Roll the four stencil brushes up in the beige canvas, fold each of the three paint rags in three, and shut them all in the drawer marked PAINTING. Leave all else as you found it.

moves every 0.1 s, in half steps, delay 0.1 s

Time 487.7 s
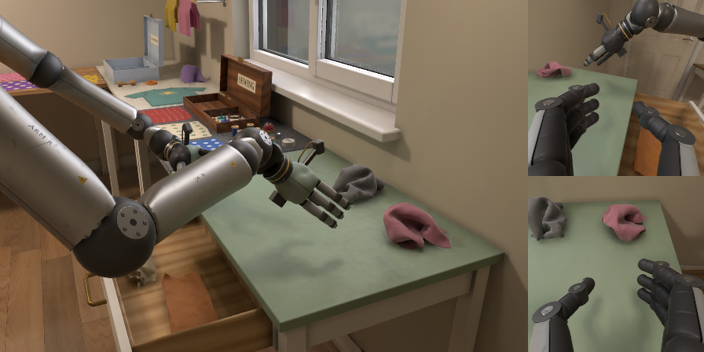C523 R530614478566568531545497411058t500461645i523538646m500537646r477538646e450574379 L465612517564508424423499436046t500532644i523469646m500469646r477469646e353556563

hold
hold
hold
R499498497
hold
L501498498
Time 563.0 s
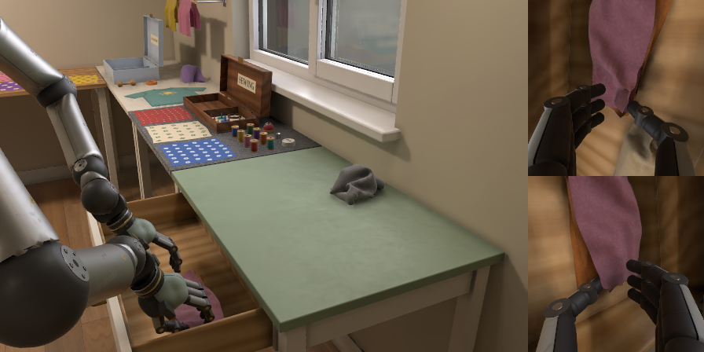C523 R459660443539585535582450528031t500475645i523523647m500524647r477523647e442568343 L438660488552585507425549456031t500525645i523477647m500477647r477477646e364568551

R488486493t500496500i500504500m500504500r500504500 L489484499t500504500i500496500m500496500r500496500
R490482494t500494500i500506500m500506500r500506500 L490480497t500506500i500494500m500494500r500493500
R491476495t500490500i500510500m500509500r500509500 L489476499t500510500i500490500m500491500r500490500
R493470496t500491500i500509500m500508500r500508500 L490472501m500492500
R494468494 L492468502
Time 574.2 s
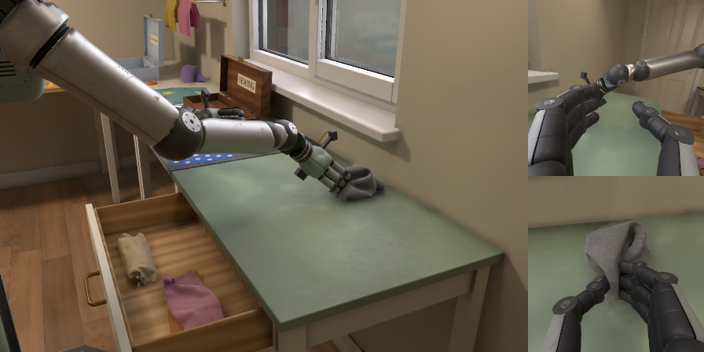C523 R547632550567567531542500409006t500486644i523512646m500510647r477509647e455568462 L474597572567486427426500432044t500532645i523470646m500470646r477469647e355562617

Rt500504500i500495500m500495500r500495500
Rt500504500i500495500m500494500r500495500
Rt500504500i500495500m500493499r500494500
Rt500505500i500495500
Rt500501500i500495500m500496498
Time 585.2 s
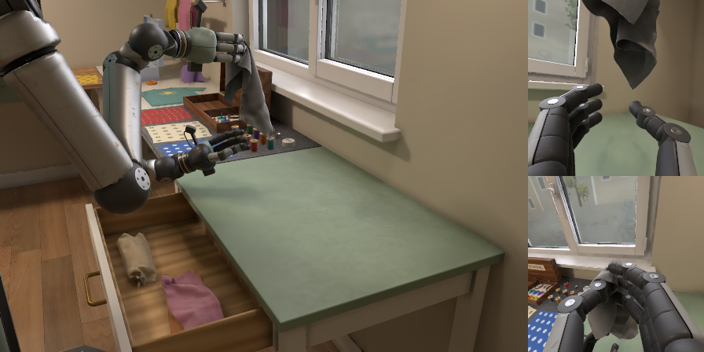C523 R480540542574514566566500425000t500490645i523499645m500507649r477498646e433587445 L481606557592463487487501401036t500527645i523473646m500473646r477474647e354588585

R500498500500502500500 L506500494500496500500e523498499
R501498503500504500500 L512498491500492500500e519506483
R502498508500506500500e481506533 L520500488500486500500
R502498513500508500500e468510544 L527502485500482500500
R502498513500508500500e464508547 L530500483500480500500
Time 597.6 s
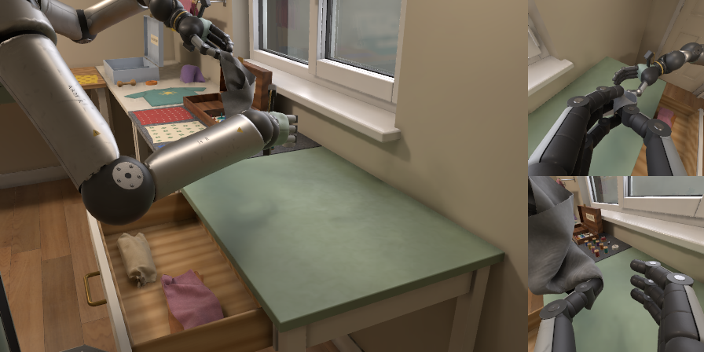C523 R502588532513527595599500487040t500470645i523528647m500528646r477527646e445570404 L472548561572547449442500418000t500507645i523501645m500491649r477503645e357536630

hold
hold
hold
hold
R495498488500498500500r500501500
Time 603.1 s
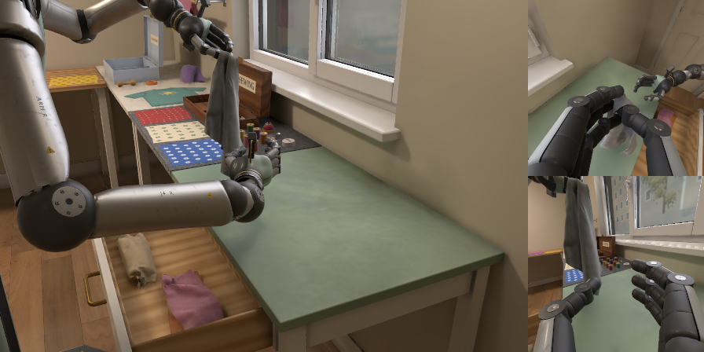C523 R490595512506493600600500494042t500469645i523529647m500529646r477530646e427574393 L472547561572547449442500419000t500507645i523501645m500491649r477503645e357536630

hold
hold
hold
hold
hold
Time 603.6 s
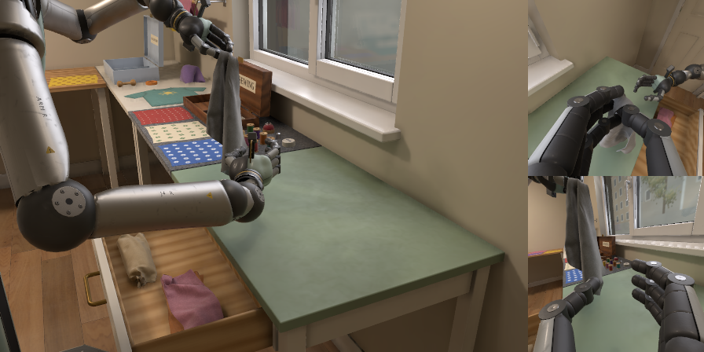C523 R490595512506493600600500494042t500469645i523529647m500529646r477530646e427574393 L472547561572547449442500419000t500507645i523501645m500491649r477503645e357536630

hold
hold
hold
hold
hold
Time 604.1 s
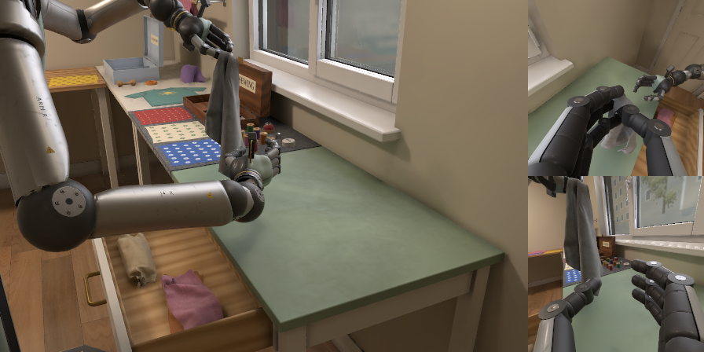C523 R490595512506493600600500494042t500469645i523529647m500529646r477530646e427574393 L472547561572547449442500419000t500507645i523501645m500491649r477503645e357536630

hold
hold
hold
hold
hold
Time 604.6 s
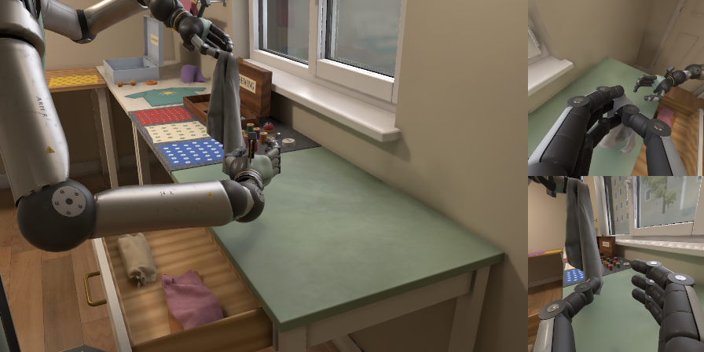C523 R490595512506493600600500494042t500469645i523529647m500529646r477530646e427574393 L472547561572547449442500419000t500507645i523501645m500491649r477503645e357536630

hold
hold
hold
hold
hold
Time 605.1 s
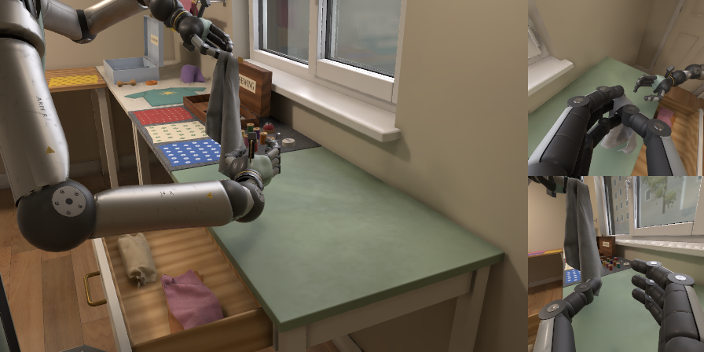C523 R490595512506493600600500494042t500469645i523529647m500529646r477530646e427574393 L472547561572547449442500419000t500507645i523501645m500491649r477503645e357536630

hold
hold
hold
hold
hold
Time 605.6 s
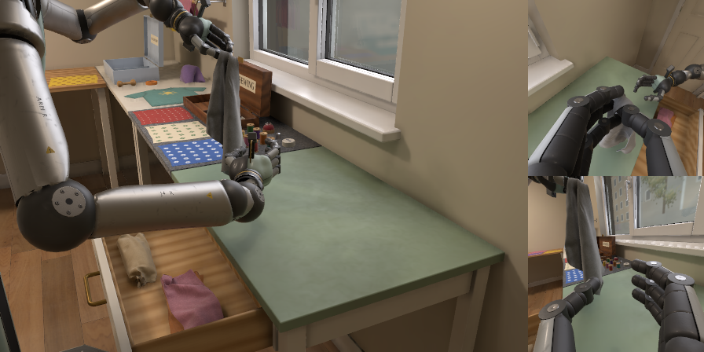C523 R490595512506493600600500494042t500469645i523529647m500529646r477530646e427574393 L472547561572547449442500419000t500507645i523501645m500491649r477503645e357536630

hold
hold
hold
hold
hold
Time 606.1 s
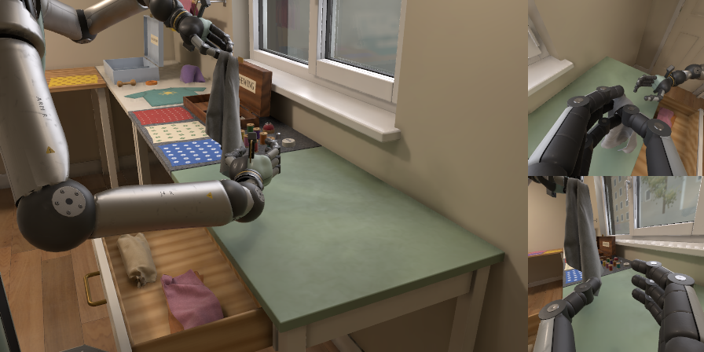C523 R490595512506493600600500494042t500469645i523529647m500529646r477530646e427574393 L472547561572547449442500419000t500507645i523501645m500491649r477503645e357536630

hold
hold
hold
hold
hold
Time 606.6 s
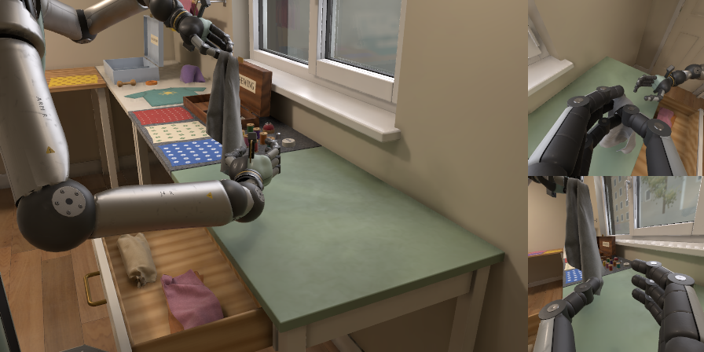C523 R490595512506493600600500494042t500469645i523529647m500529646r477530646e427574393 L472547561572547449442500419000t500507645i523501645m500491649r477503645e357536630

hold
R495500497501504498500r500499500 L505500496499496497500e508516493
R491500495503510499500e482504492 L511500493500490496500e513536485
R488500493503516499500e466508490 L518502489498486495500e520552477
R487500490503518499500m500499500 L522502489497480494500e523556472
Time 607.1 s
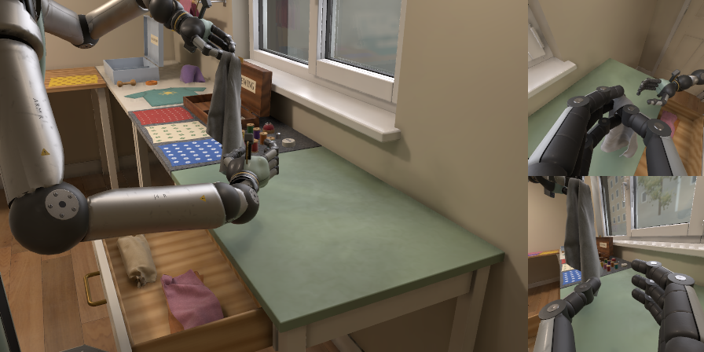C523 R490596511511492599599500489042t500469645i523529647m500529646r477529646e425574392 L474548560575545452446501416000t500507645i523501645m500491649r477503645e358540629

R485502489503520499500 L525502489497478494500e522550473
R485502489503522499500 L526502487498478492500
R485500489504522498500 L526502487498478492500
R484502491504522498500t500501500i500499500 L526504487498478492500
R487502490504522500500 L526502487496478491500
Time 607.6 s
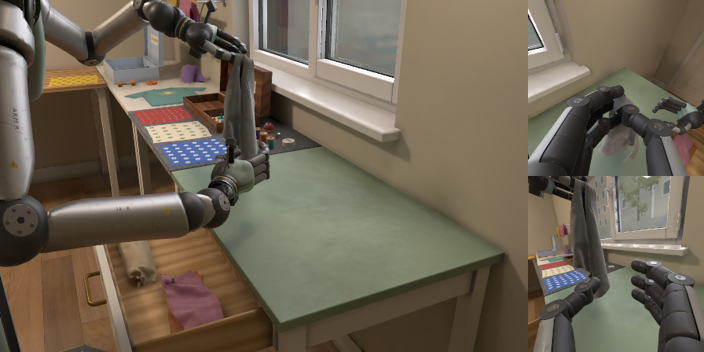C523 R487596508530490595595499470042t500469645i523529647m500529646r477529646e412577390 L482549558586539467464501407000t500507645i523501645m500491649r477503645e364552622

R486502492504520500500 L526502487496478491500
R489500496503520499500 L524504486498478492500
R493502496503522499500r500499500 L525502484498478492500
R496502500503522499500 L523502483498480495500
R498502503501522498500 L522500485499480497500
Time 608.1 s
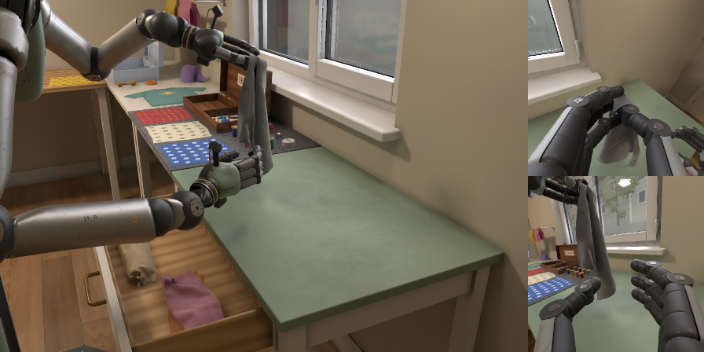C523 R485597507548487587588500452041t500470645i523528647m500528646r477528646e398581392 L490550554594532484483500401000t500507645i523501645m500491649r477503645e369562614

R502500505501522498500 L521500482499480497500
R503500506501522498500t500501500i500499500m500499500 L520500481501478498500e533516470
R506502510500524500500 L518500480500478500500e539500480
R507500511500524500500 L519498479500480500500
R509500512501522498500 L518498480500480500500
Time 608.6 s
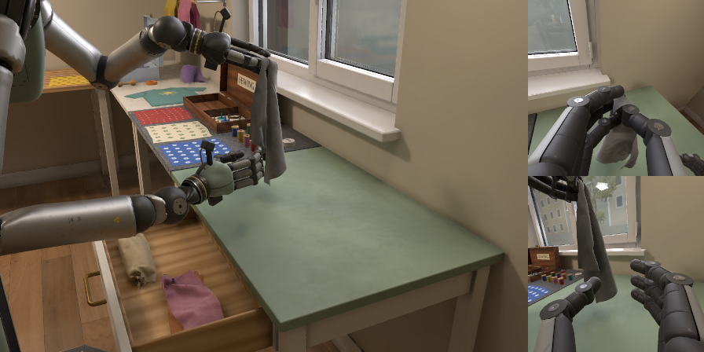C523 R487597509565486574575500434040t500471645i523528647m500528646r477528646e388586401 L496550550595531502503500400000t500507645i523501645m500491649r477503645e378567605

R509500512501522498500r500499500 L520498481500480500500
R511500513500524500500 L520498481499480497500
R511500513500524500500 L520498481499478497500
R510502510500522500500 L517500482500478500500
R510502510500522500500t500501500i500499500m500499500 L517500478500480500500
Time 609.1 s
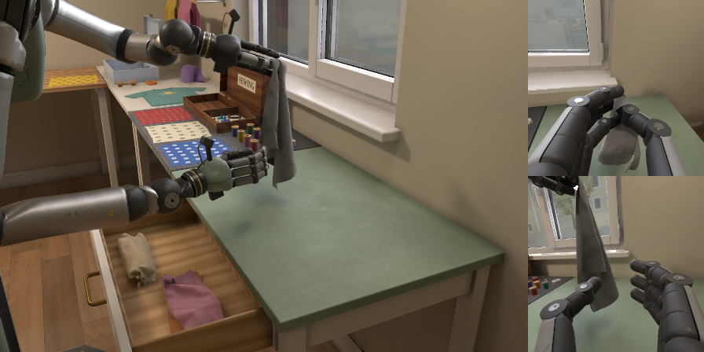C523 R491598512579485559559500420039t500471645i523528647m500528646r477527646e381591414 L502550545593530520522500402000t500507645i523501645m500491649r477503645e397548607

R509500512501524498500 L517500478500480500500
R509500512501524498500 L519500479499480502500
R511500513500522500500 L519500479499480502500
R511500513500522500500 L519500479500480500500
R509500512501524498500 L519498479500480500500
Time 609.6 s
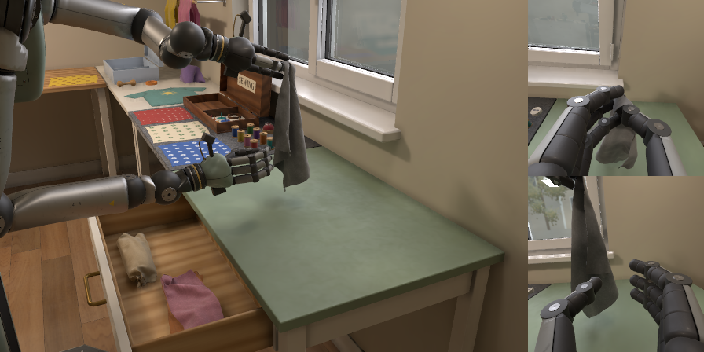C523 R494598515590484541541499409038t500471645i523527647m500527646r477527646e376593430 L507551540587531538539500408000t500507645i523501645m500491649r477503645e414533597

R511500513501524498500 L516500479500480500500
R511500513500524500500e505500565 L516500479500480500500
R509500512500520500500e517502551 L517498482500482500500
R505498507500512500500e529506518 L510498487500488500500
Re539508488 L501498494
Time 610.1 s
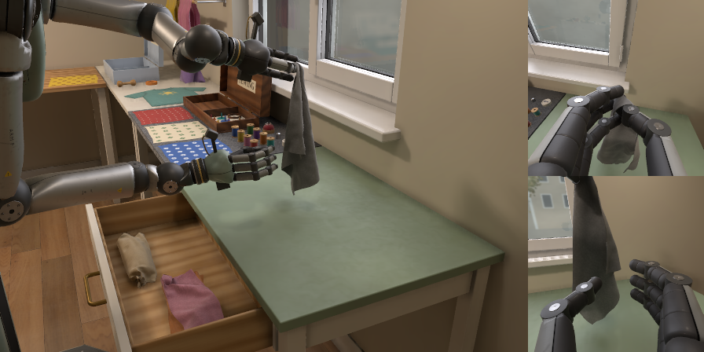C523 R498599518596483522522500402038t500472645i523527647m500527646r477527646e376594447 L513551535579531552555500417000t500506645i523501645m500491649r477503645e424529582

R498498499500502500500e547508474
Rt500501500i500499500e547508478 L498498499
R504498505501508498500m500499500r500499500 L506500494500494500500
R508500509501516498500e514500549 L514500487500486500500
R510500510500518500500e512496555 L515498486500484500500
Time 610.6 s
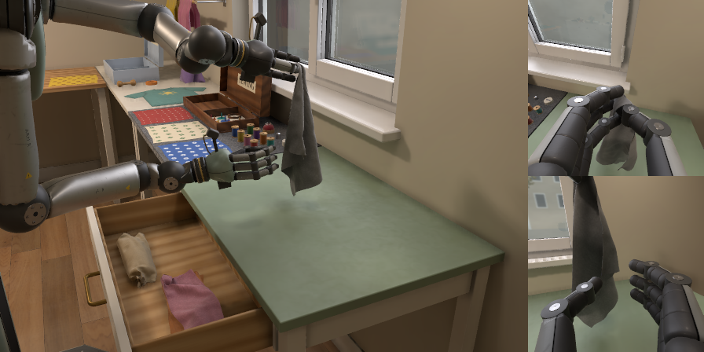C523 R499599518597482517517500401037t500472645i523526647m500527646r477527646e386595444 L514551534577531556558500419000t500506645i523501645m500491649r477503645e425529579

R507500508500514500500e515496543 L511498488500486500500
R502498504500508500500e510498526 L505498491
Re505500512
hold
hold
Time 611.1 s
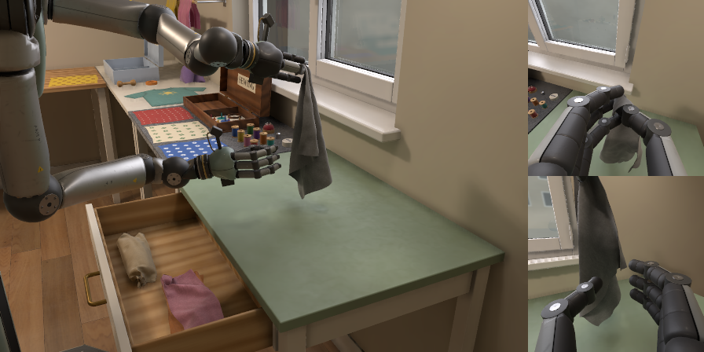C523 R500599520598483508508500400036t500472645i523526647m500526646r477526646e388595453 L516551532572531562565500424000t500506645i523501645m500491649r477503645e428529571

hold
hold
hold
hold
hold
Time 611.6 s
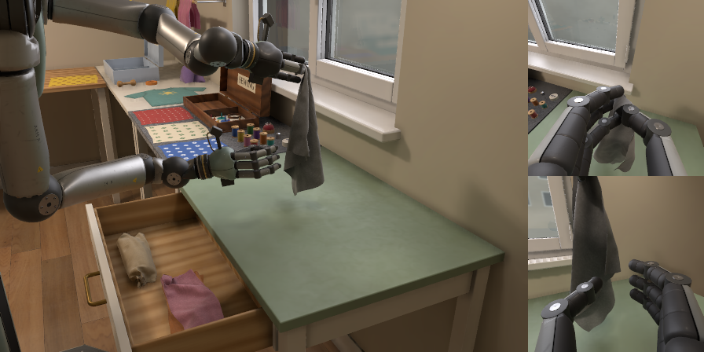C523 R500599520598483508508500400036t500472645i523526647m500526646r477526646e388595453 L516551532573531562565500424000t500506645i523501645m500491649r477503645e428529571

hold
hold
hold
hold
hold
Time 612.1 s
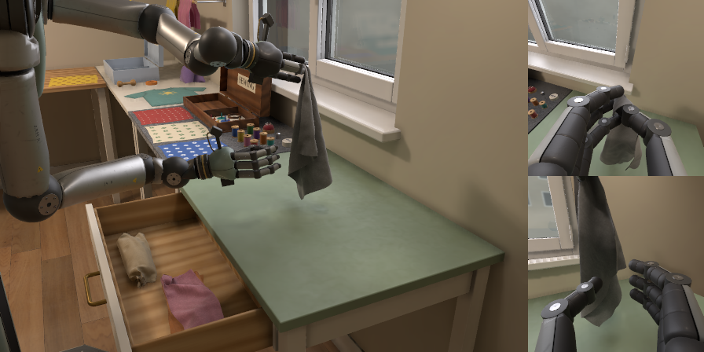C523 R500599520598483508508500400036t500472645i523526647m500526646r477526646e388595453 L516551532573531561565500424000t500506645i523501645m500491649r477503645e428529571

hold
hold
hold
hold
hold
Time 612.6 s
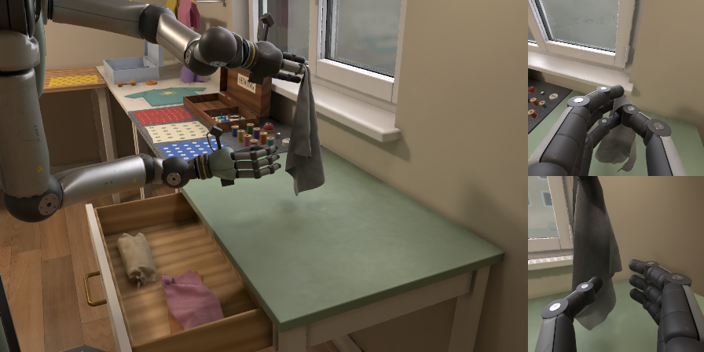C523 R500599520598483508508500400036t500472645i523526647m500526646r477526646e388595453 L516551532573531561565500424000t500506645i523501645m500491649r477503645e428529571

hold
hold
hold
hold
hold
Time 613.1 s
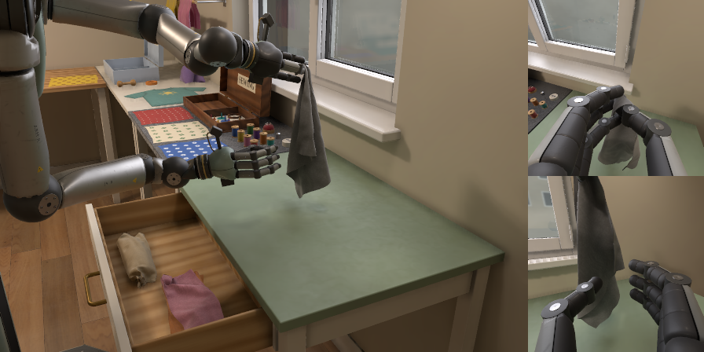C523 R500599520598483508508500400036t500472645i523526647m500526646r477526646e388595453 L516551532573531561565500424000t500506645i523501645m500491649r477503645e428529571

hold
hold
hold
hold
hold
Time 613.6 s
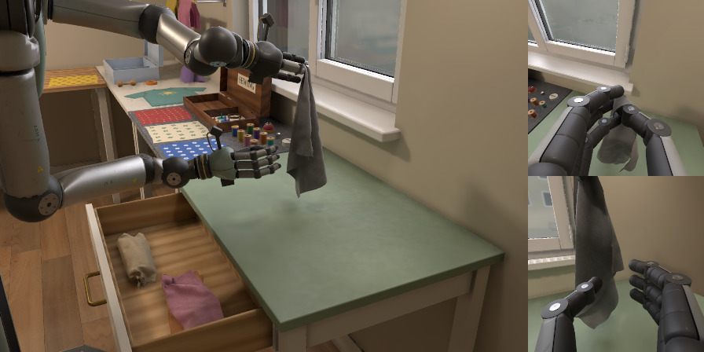C523 R500599520598483508508500400036t500472645i523526647m500526646r477526646e388595453 L516551532573531561565500424000t500506645i523501645m500491649r477503645e428529571

hold
hold
hold
hold
hold
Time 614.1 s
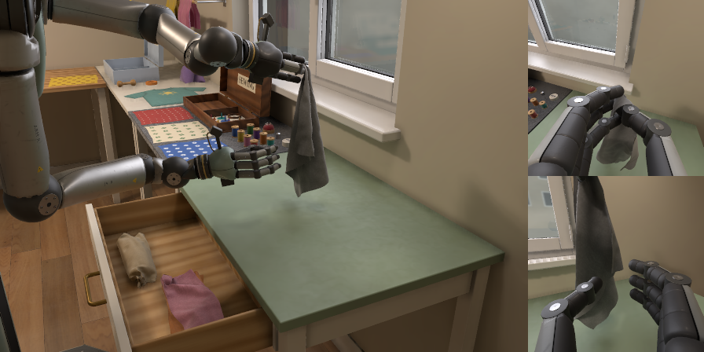C523 R500599520598483508508500400036t500472645i523526647m500526646r477526646e388595453 L516551532573531561565500424000t500506645i523501645m500491649r477503645e428529571

hold
hold
hold
hold
hold
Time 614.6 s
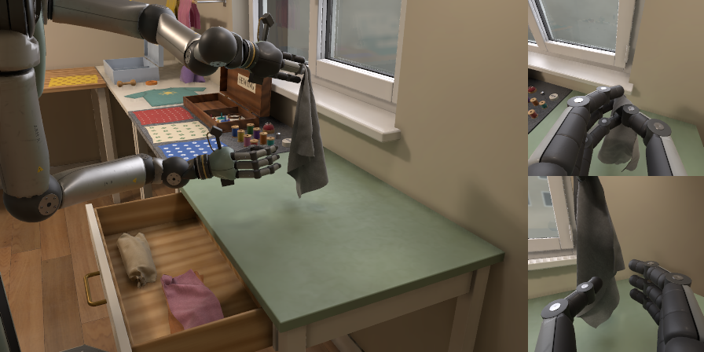C523 R500599520598483508508500400036t500472645i523526647m500526646r477526646e388595453 L516551532573531561565500424000t500506645i523501645m500491649r477503645e428529571

hold
hold
hold
hold
hold
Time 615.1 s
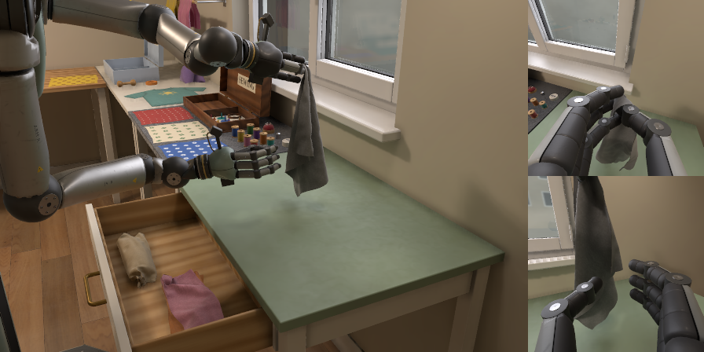C523 R500599520598483508508500400036t500472645i523526647m500526646r477526646e388595453 L516551532573531561565500424000t500506645i523501645m500491649r477503645e428529571

hold
hold
hold
hold
hold
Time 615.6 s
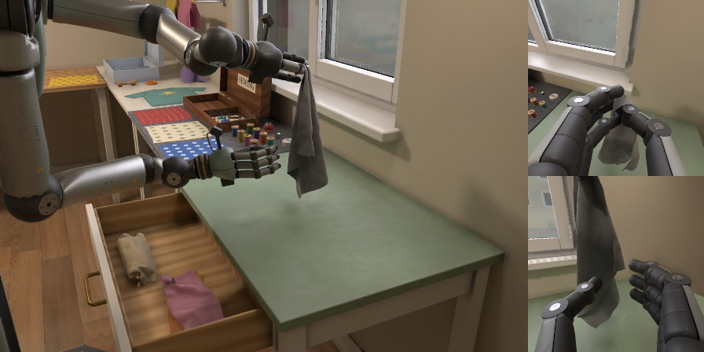C523 R500599520598483508508500400036t500472645i523526647m500526646r477526646e388595453 L516551532573531561565500424000t500506645i523501645m500491649r477503645e428529571

hold
hold
hold
hold
hold
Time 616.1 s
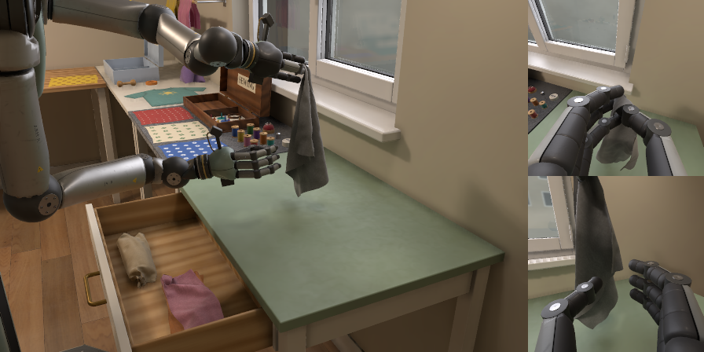C523 R500599520598483508508500400036t500472645i523526647m500526646r477526646e388595453 L516551532573531561565500424000t500506645i523501645m500491649r477503645e428529571

hold
hold
hold
hold
hold
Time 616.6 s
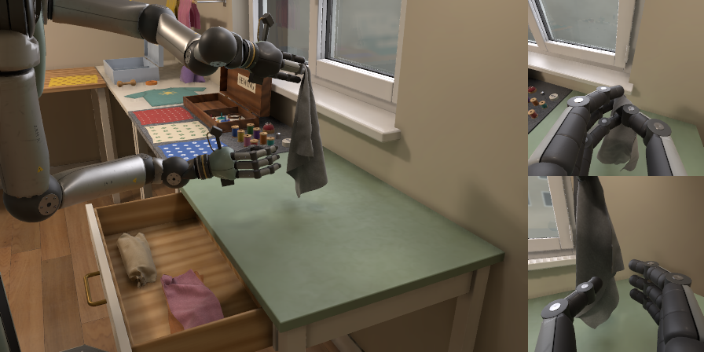C523 R500599520598483508508500400036t500472645i523526647m500526646r477526646e388595453 L516551532573531561565500424000t500506645i523501645m500491649r477503645e428529571

hold
hold
hold
hold
hold
hold
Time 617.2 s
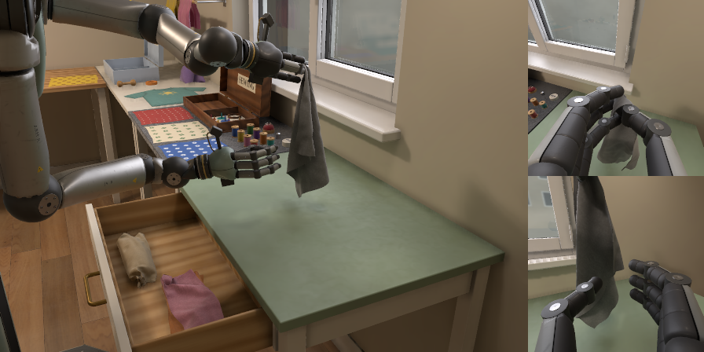C523 R500599520598483508508500400036t500472645i523526647m500526646r477526646e388595453 L516551532573531561565500424000t500506645i523501645m500491649r477503645e428529571

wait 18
Rr500501500
R502496501500502500500r500499500
R510496503t500501500i500499500m500499500
R516496504500504500500t500502500r500500501e522498515
R521496507t500505499i500497500m500498500r500499500e530498517
R523492508500504500500t500502500i500498500r500498500e531498518
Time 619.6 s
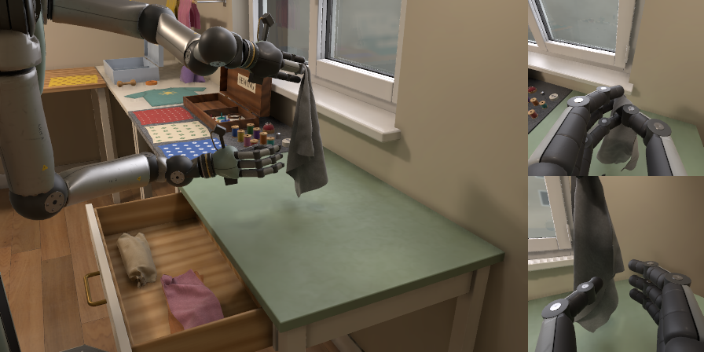C523 R503598520598483506506500400035t500473645i523525647m500525646r477526647e390595455 L516551532573531561565500424000t500506645i523501645m500491649r477503645e428529571

R524494507500504500500t500503500r500498500e531498518
R522494506500504500500t500500501i500499500r500499500e531498518
R522492506500504500500t500501500i500498500m500497500r500497500e531496515
R524492502t500503499m500499500r500499500
R522494501t500502500i500499500
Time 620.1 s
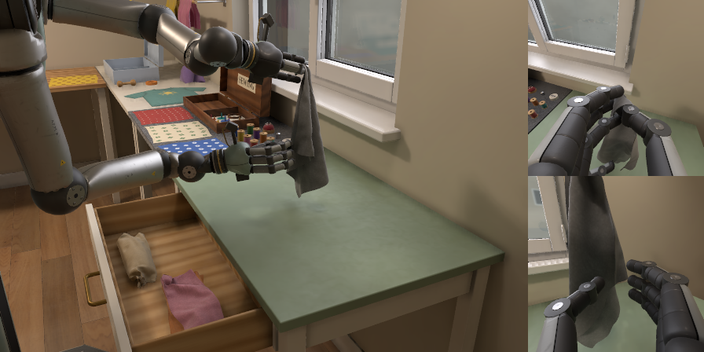C523 R510597522598483503503500400030t500476645i523523647m500523646r477524646e398594459 L516551532573531561565500424000t500506645i523501645m500491649r477503645e428529571

R516496500t500501500
R512496500t500503500i500498500m500498500r500498500
Rt500500501i500499500m500499500r500499500
Rt500501500
Rt500499500m500499500r500499500
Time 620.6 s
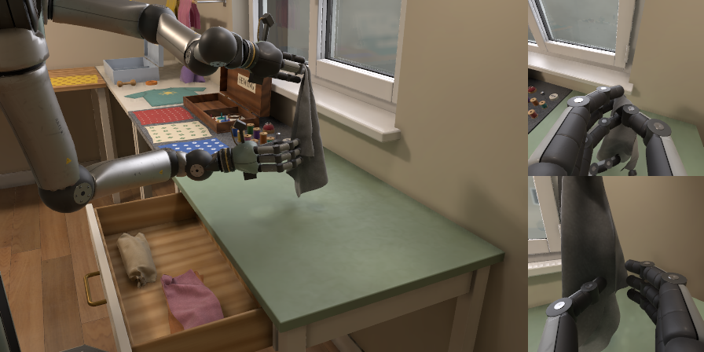C523 R514597522598483503503500400026t500478645i523521646m500522646r477522646e401594460 L516551532573531561565500424000t500506645i523501645m500491649r477503645e428529571

hold
R500498500t500502500i500499500
R504496500t500504500i500496500m500496500r500496500
R507496499t500501500i500499500m500500501r500500501
Rt500504499i500498500m500498500r500498500
R500498500t500501500i500498500m500498500r500498500
Rt500502500i500499500m500499500r500498500
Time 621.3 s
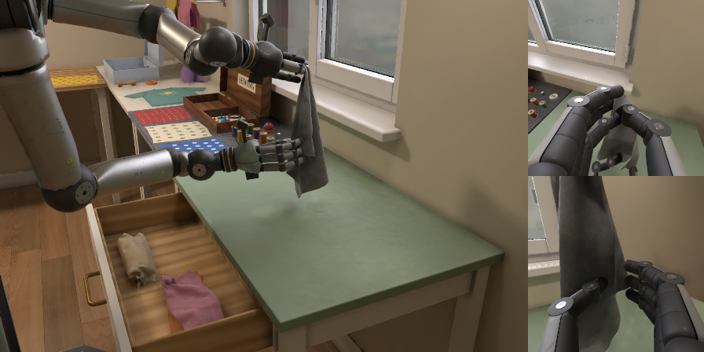C523 R515596522598483503503500400022t500480645i523519647m500520647r477520647e402594460 L516551532573531561565500424000t500506645i523501645m500491649r477503645e428529571

Rt500504499i500498499m500497499r500497499
Rt500499500i500501500m500500501r500499500
Rt500499500i500499500m500499500r500499500
hold
Rt500503500i500497500m500497499r500497500
Ri500496500m500495500r500495500
Rt500504500i500496500
Rt500504500i500496500m500496500r500495500
Ri500496500m500495500r500495500
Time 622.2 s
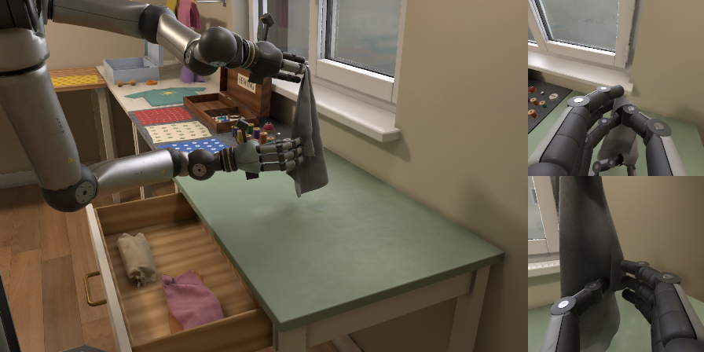C523 R515596522598483503503500400013t500484644i523514646m500514647r477514647e402594460 L516551532573531561565500424000t500506645i523501645m500491649r477503645e428529571

Rt500504500i500496500m500495500r500495500
Ri500496500m500495500r500495500
Rt500504500i500496500m500495500r500495500
Rt500504500i500495500m500495500r500495500
Rm500495500r500495500
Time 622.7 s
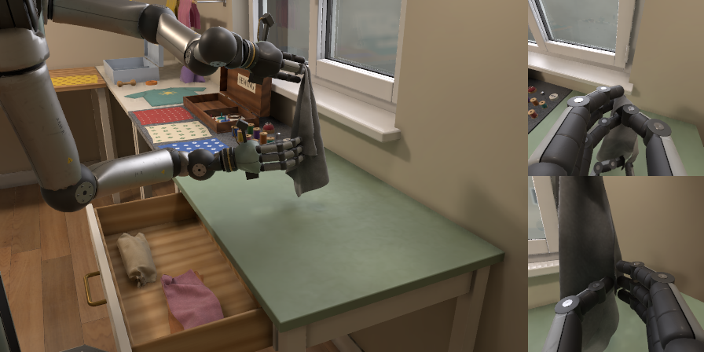C523 R515596522598483503503500400002t500489644i523509646m500508647r477507647e402594460 L516551532573531561565500424000t500506645i523501645m500491649r477503645e428529571

Rt500504500i500495500m500494499r500495500
Rt500505500i500495500m500493499r500495500
Rt500504500i500495500m500495499
Rt500505498i500499499m500495498r500498499
Rt500509496i500498498m500492496r500497498
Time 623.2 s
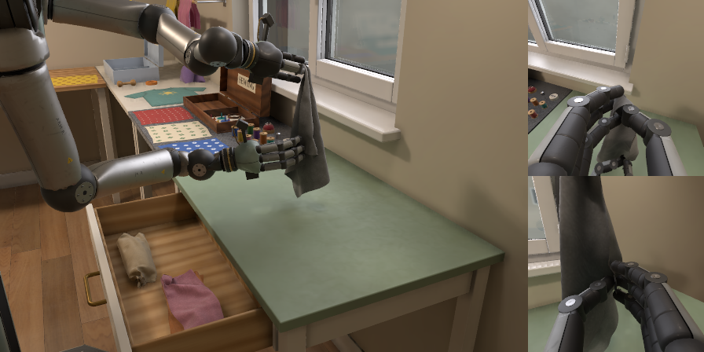C523 R515596522598483503503500400000t500489646i523502647m500507649r477501647e402594460 L516551532573531561565500424000t500506645i523501645m500491649r477503645e428529571

Rt500511495i500497498m500490496r500496498
hold
hold
Ri500499500
hold
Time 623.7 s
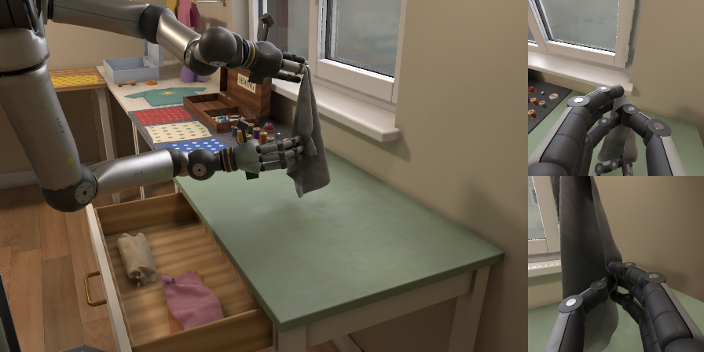C523 R515596522598483503503500400000t500490646i523499645m500508649r477497645e402594460 L516551532573531561565500424000t500506645i523501645m500491649r477503645e428529571

hold
hold
hold
hold
hold
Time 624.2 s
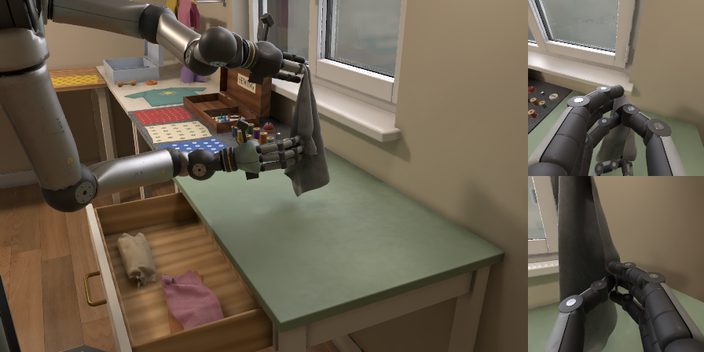C523 R515596522598483503503500400000t500490646i523499645m500508649r477496645e402594460 L516551532573531561565500424000t500506645i523501645m500491649r477503645e428529571

hold
R494494499500494500500 L490498506500506500500
R490492497501488503500 L484498512500512500500
R486488497500482504500 L476498518501518498500
R483484497498476503500 L468498523501524498500
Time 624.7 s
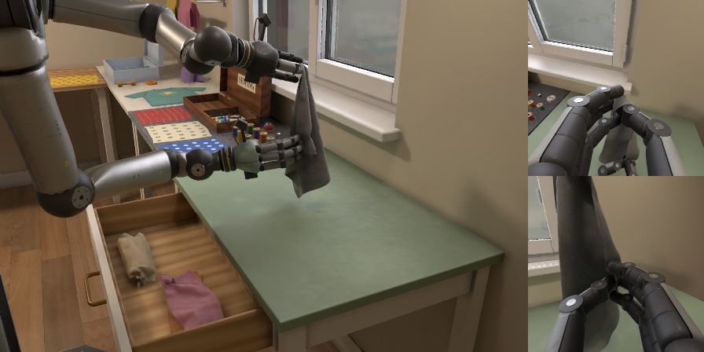C523 R514596522598484508508500400000t500490646i523499645m500508649r477496645e401594456 L515551533576531557560500420000t500506645i523501645m500491649r477503645e427529575

R483484497497472505500 L466498527500528500500
R483484497497472505500 L467498525500528500500
R483482497497474505500e516498424 L468500523500526500500
R483484497497474505500 L468500523500526500500
R483484497499472506500 L468500523498528499500
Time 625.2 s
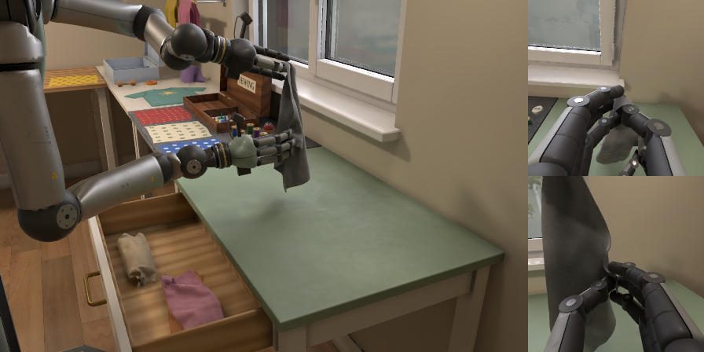C523 R510592522594490533533498405000t500491646i523499645m500508649r477496645e402596436 L507552540588531536538500407000t500506645i523501645m500491649r477503645e417531595

R484484496500472504500 L469498526499528497500
R484484496498474503500 L467498525501528498500
R483484497497474505500 L468498523501528498500e394608525
R482482499497472505500 L470498524499526497500
R485480498497472505500 L469498526499526497500
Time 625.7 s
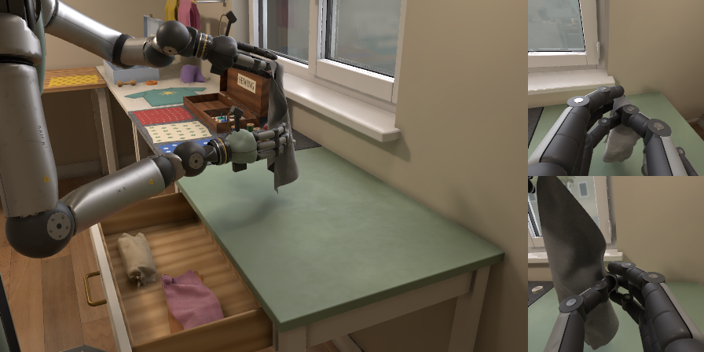C523 R505588522583496555555499417000t500491646i523499645m500508649r477496645e407592418 L499551546595530512513500401000t500506645i523501645m500491649r477503645e394552608

R485480498497474505500 L469500526501526498500
R486478501497474505500 L471502527501528498500
R486478501494474506500 L471502527502526501500
R486476501492474507500e550460448 L469504526502522505500
R485474503490474506500e553456454 L471502523501518507500
